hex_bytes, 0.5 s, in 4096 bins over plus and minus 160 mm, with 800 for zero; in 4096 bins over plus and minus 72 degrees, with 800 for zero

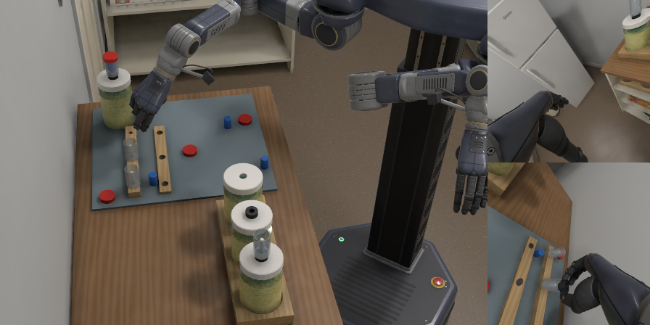R -261 1153 1422, -40 90 17, -33 3 -94, 18, tips 14 31 124, 24 64 126, 6 63 125, -10 43 56, -22 42 51. L 467 1074 1091, 0 100 0, 22 0 98, 96, tips 15 12 123, 21 -106 124, 4 -106 125, -13 -107 122, -28 -104 102. Base. Camera 2158, 0 67 74, 100 0 0

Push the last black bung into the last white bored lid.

BC9A234067497F266FF80800800800800800800800800800800800800800800800800800800800800800000800800800800800800800800800800800800800800800800800800
